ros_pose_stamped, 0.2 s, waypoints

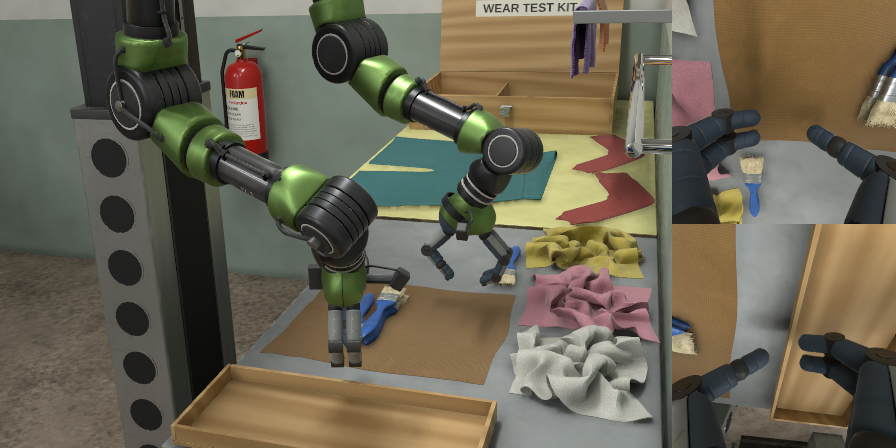R 303 -250 862, 0 0 -100, 27 -96 0, 28, tips 0 -23 129, 12 22 131, -12 22 131. L 408 63 846, 1 0 -100, -100 2 -1, 44, tips 0 31 130, 12 -30 130, -12 -30 131. Base. Camera 628 -1185 1405, -32 89 -34, 95 32 -5
right_pose: {position: {x: 0.3028, y: -0.2504, z: 0.8617}, orientation: {x: -0.991, y: -0.134, z: -0.002, w: 0.001}}
right_gripper: {position: 0.0279}
right_thumb: {thumb_x: 0.0000, thumb_y: -0.0230, thumb_z: 0.1293}
right_index: {index_x: 0.0115, index_y: 0.0219, index_z: 0.1307}
right_middle: {middle_x: -0.0115, middle_y: 0.0222, middle_z: 0.1308}
left_pose: {position: {x: 0.4076, y: 0.0634, z: 0.8459}, orientation: {x: -0.700, y: 0.714, z: -0.003, w: 0.001}}
left_gripper: {position: 0.0440}
left_thumb: {thumb_x: 0.0000, thumb_y: 0.0308, thumb_z: 0.1297}
left_index: {index_x: 0.0115, index_y: -0.0301, index_z: 0.1305}
left_middle: {middle_x: -0.0115, middle_y: -0.0304, middle_z: 0.1312}
base: {forward: 0.0000, left: 0.0000, turn_left: 0.000}

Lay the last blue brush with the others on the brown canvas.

right_pose: {position: {x: 0.3029, y: -0.2502, z: 0.8618}, orientation: {x: -0.991, y: -0.134, z: -0.001, w: 0.001}}
right_gripper: {position: 0.0281}
right_thumb: {thumb_x: 0.0000, thumb_y: -0.0226, thumb_z: 0.1291}
right_index: {index_x: 0.0115, index_y: 0.0220, index_z: 0.1306}
right_middle: {middle_x: -0.0115, middle_y: 0.0223, middle_z: 0.1307}
left_pose: {position: {x: 0.4226, y: 0.1160, z: 0.8449}, orientation: {x: -0.702, y: 0.712, z: -0.004, w: 0.004}}
left_gripper: {position: 0.0436}
left_thumb: {thumb_x: 0.0000, thumb_y: 0.0304, thumb_z: 0.1296}
left_index: {index_x: 0.0115, index_y: -0.0302, index_z: 0.1308}
left_middle: {middle_x: -0.0115, middle_y: -0.0300, middle_z: 0.1311}
base: {forward: -0.0001, left: 0.0000, turn_left: 0.000}
